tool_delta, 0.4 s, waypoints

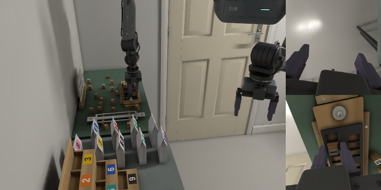R -71 716 1343, 0 100 1, -99 0 -13, 28. L 360 482 726, 0 100 0, -95 0 30, 94. Base. Camera 773, -1 48 87, 100 2 0

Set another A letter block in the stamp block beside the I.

R501501483500500500500 L500500500
